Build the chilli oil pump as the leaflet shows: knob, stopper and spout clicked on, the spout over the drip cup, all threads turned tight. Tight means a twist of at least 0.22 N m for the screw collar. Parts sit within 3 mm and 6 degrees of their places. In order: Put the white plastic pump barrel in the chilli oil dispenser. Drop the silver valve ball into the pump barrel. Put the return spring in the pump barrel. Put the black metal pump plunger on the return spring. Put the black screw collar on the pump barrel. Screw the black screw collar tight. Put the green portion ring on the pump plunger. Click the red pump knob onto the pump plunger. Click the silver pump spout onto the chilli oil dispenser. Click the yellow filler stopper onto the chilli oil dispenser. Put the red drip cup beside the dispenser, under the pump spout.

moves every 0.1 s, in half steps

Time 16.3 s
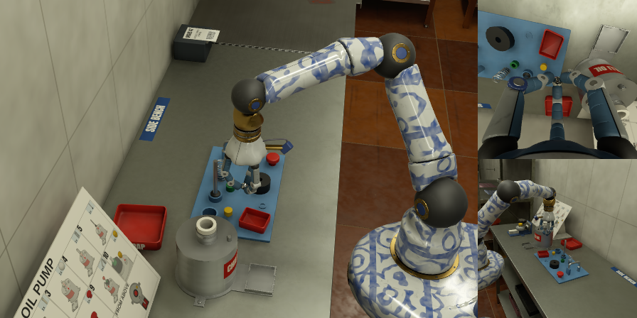C541 R511749511499600500453500412013t500486645i512507646m487507646e589677539

R455434428
R453442425
R450454417
R448470414
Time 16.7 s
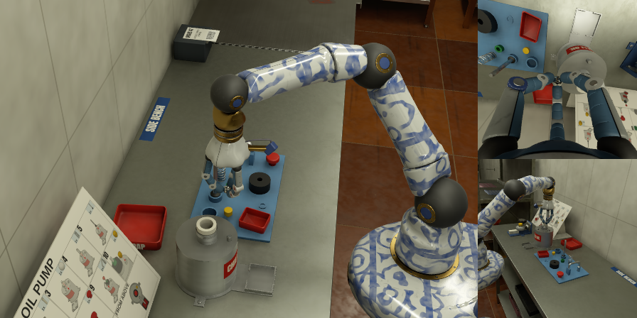C541 R501737494500600500453500412013t500486645i512507646m487507646e577677530

R450492417
R456514426
R471534447
R483544468
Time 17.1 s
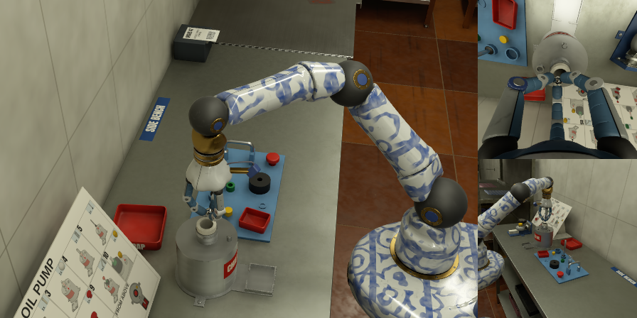C541 R493741480500600500453500412013t500486645i512507646m487507646e565683521

R492536488
R496522497
R501510502
hold
